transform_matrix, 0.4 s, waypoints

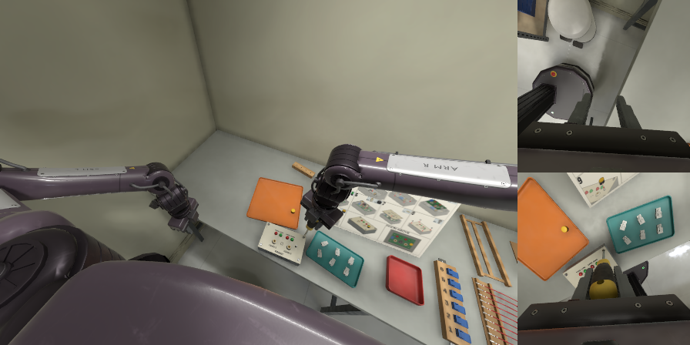R 416 -60 201, 0 0 -100, -51 -86 0, 33. L 292 365 103, 0 0 -100, 99 12 0, 42. Base. Head 20 50. Camera 127 28 755, 60 22 -77, 34 -94 0
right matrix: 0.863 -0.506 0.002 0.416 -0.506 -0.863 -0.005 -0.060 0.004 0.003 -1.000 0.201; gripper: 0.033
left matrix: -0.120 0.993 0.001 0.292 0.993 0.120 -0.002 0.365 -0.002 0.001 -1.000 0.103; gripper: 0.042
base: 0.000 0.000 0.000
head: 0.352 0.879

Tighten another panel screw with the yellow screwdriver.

right matrix: 0.124 -0.992 -0.006 0.416 -0.992 -0.124 -0.001 -0.059 0.001 0.006 -1.000 0.199; gripper: 0.000
left matrix: -0.120 0.993 0.001 0.292 0.993 0.120 -0.002 0.366 -0.002 0.000 -1.000 0.103
